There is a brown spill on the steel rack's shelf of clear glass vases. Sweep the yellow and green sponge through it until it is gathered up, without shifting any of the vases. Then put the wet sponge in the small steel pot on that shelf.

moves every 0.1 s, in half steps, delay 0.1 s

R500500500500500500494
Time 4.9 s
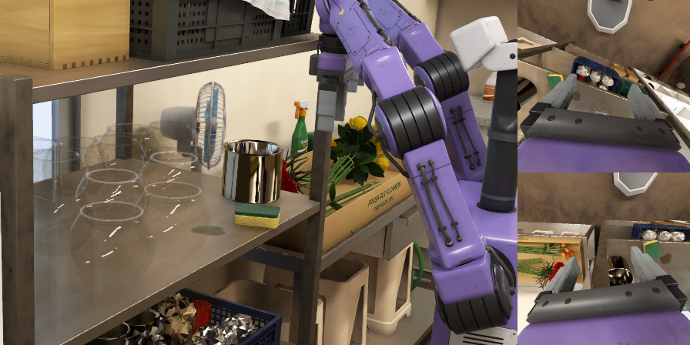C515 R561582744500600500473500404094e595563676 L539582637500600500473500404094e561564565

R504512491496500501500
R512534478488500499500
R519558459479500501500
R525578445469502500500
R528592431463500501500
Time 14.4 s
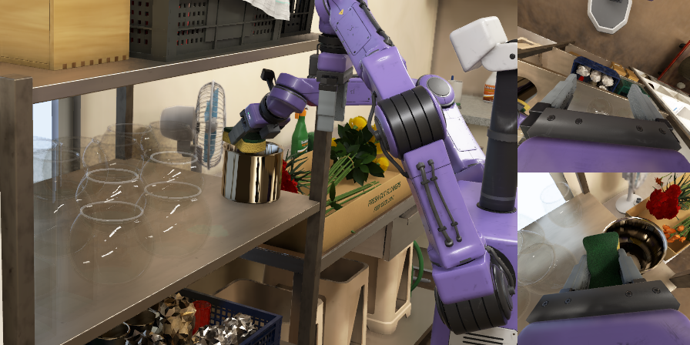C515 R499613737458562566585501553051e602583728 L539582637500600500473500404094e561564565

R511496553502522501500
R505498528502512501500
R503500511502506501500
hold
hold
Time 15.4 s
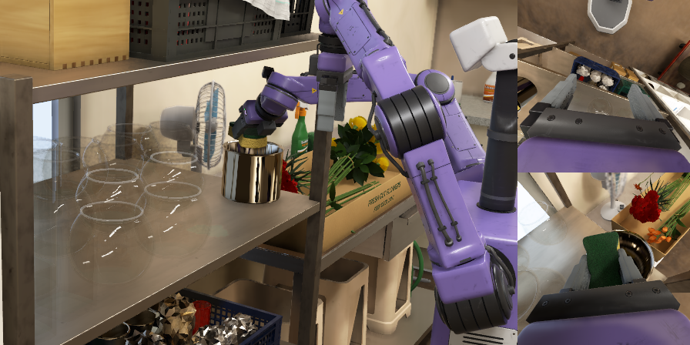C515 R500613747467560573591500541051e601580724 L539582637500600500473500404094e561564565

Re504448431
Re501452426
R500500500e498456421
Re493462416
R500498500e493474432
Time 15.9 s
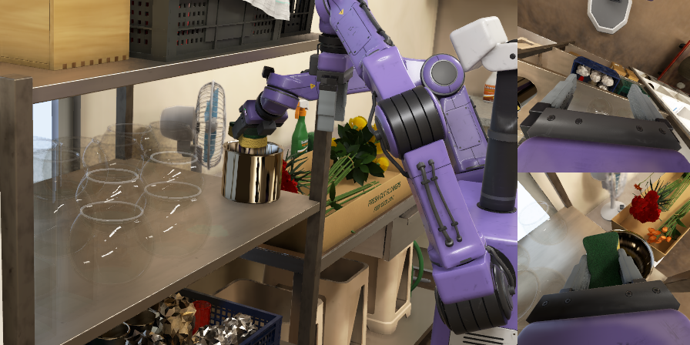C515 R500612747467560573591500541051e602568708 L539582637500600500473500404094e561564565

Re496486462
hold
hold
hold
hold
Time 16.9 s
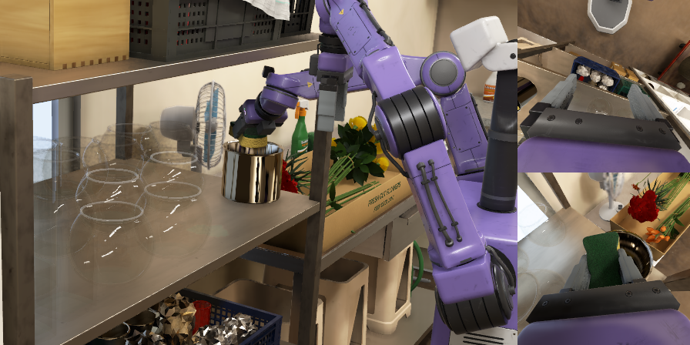C515 R501612748469560574592500538051e600565699 L539582637500600500473500404094e561564565

R516520533496534499500
R518522534494536498500
R516528527486530496500
R510534517474520495500
R506538510464510495500
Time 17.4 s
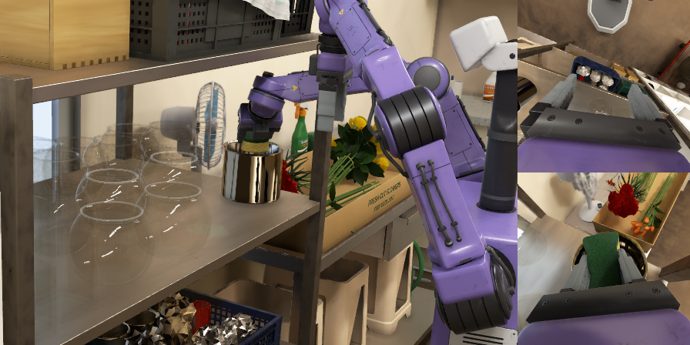C515 R504618754488565575599500515051e593568698 L539582637500600500473500404094e561564565

R503540505458504495500
R502542501456500495500
R500544500456500495500
R501548498460500496500
R500552500464500497500
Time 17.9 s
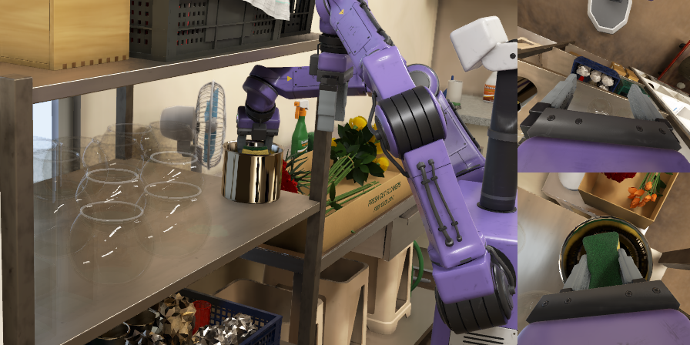C515 R505627755494586550599500512051e590574708 L539582637500600500473500404094e561564565

R500556500468500498500
R499558502469500498500
R501556502474500497500
R499550502476500498500
R499534502482500497500
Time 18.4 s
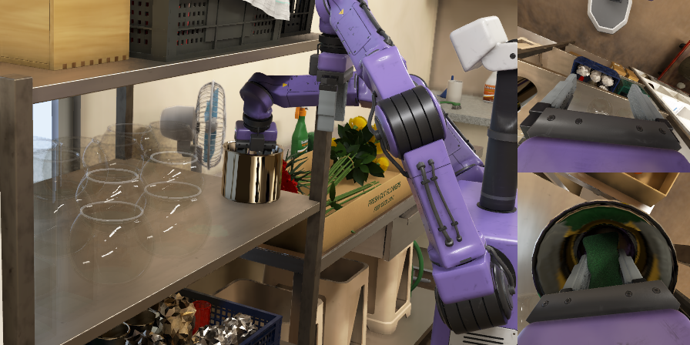C515 R505640755496596528599500512051e588581717 L539582637500600500473500404094e561564565

R500522500
R500508500496498501500
hold
hold
hold
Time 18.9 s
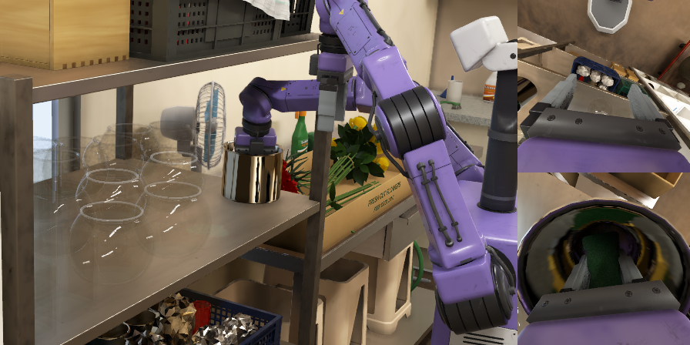C515 R505644755497598521599501512051e587585719 L539582637500600500473500404094e561564565

hold
hold
hold
R500500500501502498519
hold
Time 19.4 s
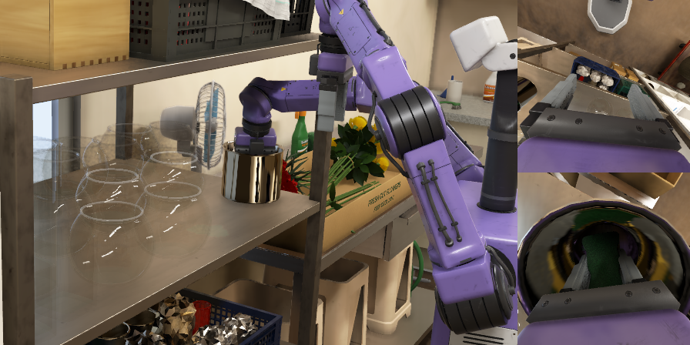C515 R505644756497598521599501512053e587585720 L539582637500600500473500404094e561564565

R500502500500500500500
hold
R501494498502500501500
R501486498506500502500
R501468498514500502500e504478478
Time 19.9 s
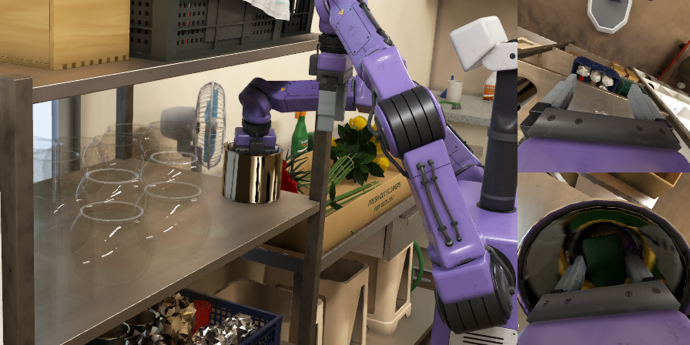C515 R505644756497598522599500512070e587585719 L539582637500600500473500404094e561564565

R501444498526500503500
R499424496538500504500
R502416494548500504500
R501422496552500505500
R500434500554500506500
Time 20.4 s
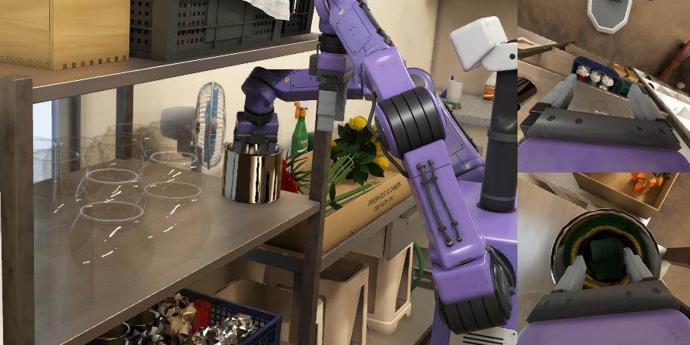C515 R505630755494589546599500512070e589577712 L539582637500600500473500404094e561564565

R501444498554500506500
R504448493550500505500
R511452472542500505500
R523460444528500503500
R532474417516500502500
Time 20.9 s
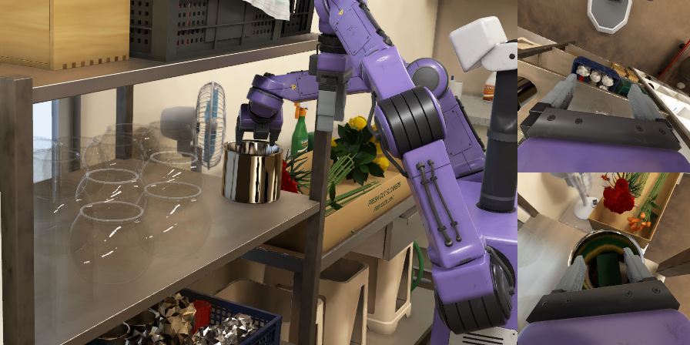C515 R506617752490564576599500512070e592568698 L539582637500600500473500404094e561564565

R540486401e537468439
R542496395
R540500401
R531502419
R522502446
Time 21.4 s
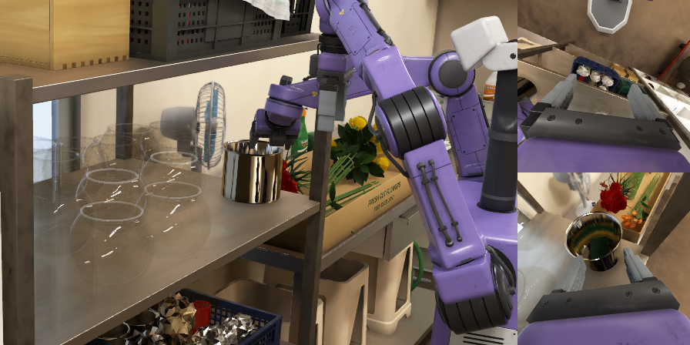C515 R515615730489560579599501513070e601561686 L539582637500600500473500404094e561564565

R512502470
hold
hold
hold
hold
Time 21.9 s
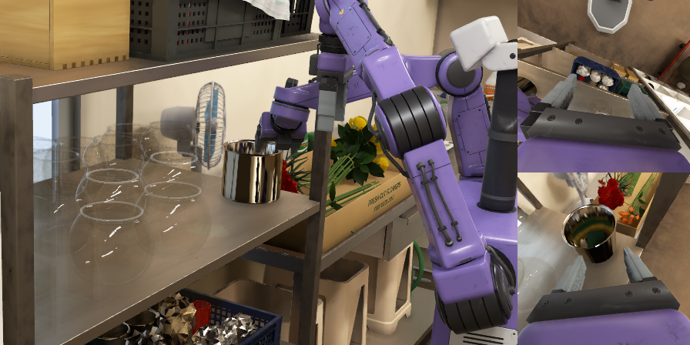C515 R517615725490561579599500512070e604560682 L539582637500600500473500404094e561564565

hold
hold
hold
hold
hold
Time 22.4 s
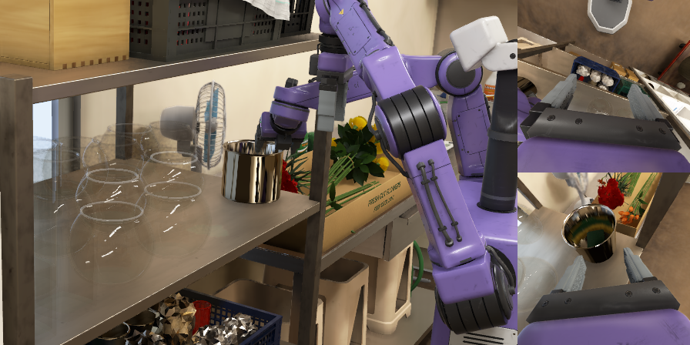C515 R517615725490561579599500512070e604560683 L539582637500600500473500404094e561564565

hold
hold
hold
hold
hold
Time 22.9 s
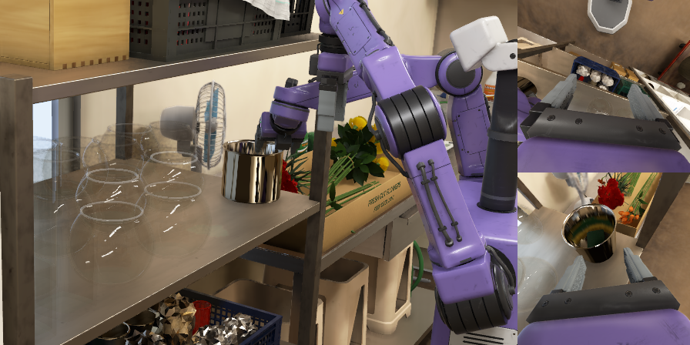C515 R517615725490561579599500512070e604560683 L539582637500600500473500404094e561564565

hold
hold
hold
hold
hold
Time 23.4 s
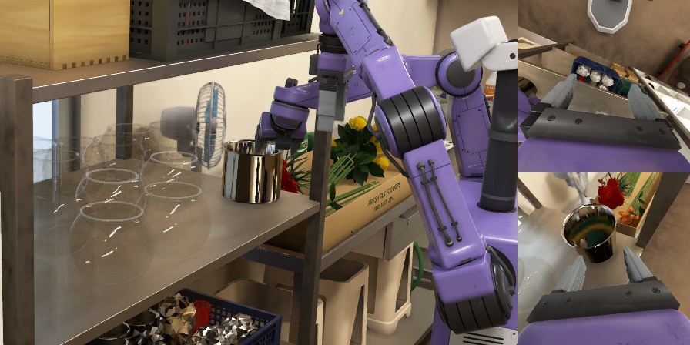C515 R517615725490561579599500512070e604560683 L539582637500600500473500404094e561564565

done
